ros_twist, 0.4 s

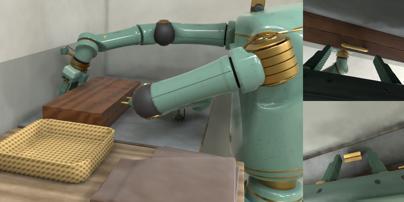R 760 -117 35, 43 -8 -90, -18 -98 0, 56. L 481 -60 64, 99 -7 -13, 7 100 -2, 96. Base. Camera 257 1075 411, 14 -94 -29, -98 -17 5

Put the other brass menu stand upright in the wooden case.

right_twist: {linear: {x: -0.002, y: 0.000, z: -0.002}, angular: {x: 0.00, y: 0.00, z: 0.00}}
right_gripper: {position: 0.050}
left_twist: {linear: {x: 0.000, y: 0.000, z: 0.000}, angular: {x: 0.00, y: 0.00, z: 0.00}}
left_gripper: {position: 0.096}
cmd_vel: {linear: {x: 0.000, y: 0.000}, angular: {z: 0.000}}
